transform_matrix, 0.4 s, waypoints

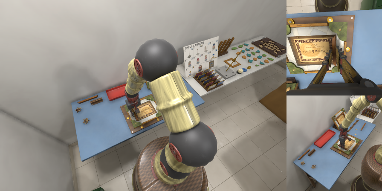R 448 -17 54, 1 0 -100, 9 100 0, 12. Base. Camera 37 153 899, 50 -30 -81, -52 -86 0
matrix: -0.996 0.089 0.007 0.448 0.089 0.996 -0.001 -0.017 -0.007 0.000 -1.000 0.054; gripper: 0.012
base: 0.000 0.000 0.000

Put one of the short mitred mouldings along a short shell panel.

matrix: -0.996 0.086 -0.004 0.448 0.086 0.996 0.001 -0.016 0.004 0.001 -1.000 0.046; gripper: 0.000
